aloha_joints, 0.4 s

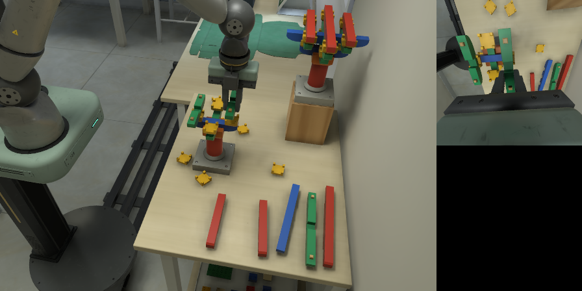R joints -22 27 -16 96 8 59 94, 557 97 980, 0 0 -100, 100 1 0, 19. Torso joints 486. Base. Camera 658 -592 1524, -14 70 -70, 98 20 1
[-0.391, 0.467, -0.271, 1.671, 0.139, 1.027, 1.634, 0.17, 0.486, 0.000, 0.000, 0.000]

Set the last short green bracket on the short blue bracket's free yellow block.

[-0.388, 0.475, -0.269, 1.680, 0.143, 1.009, 1.630, 0.00, 0.486, 0.000, 0.000, 0.000]
